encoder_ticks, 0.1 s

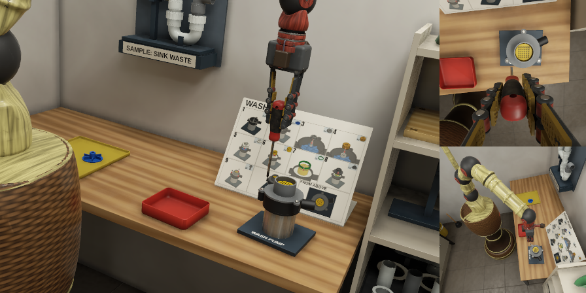R joints 49 18 28 75 0 59 139, 455 -480 335, 0 0 -100, -14 -99 0, 30. Torso joints 309. Base. Camera -635 -738 666, 88 32 -36, 38 -92 11
2600,2257,2371,2897,2048,2714,3635,30,309,0,0,2048

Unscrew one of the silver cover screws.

2592,2258,2374,2899,2048,2709,3643,21,309,0,0,2048
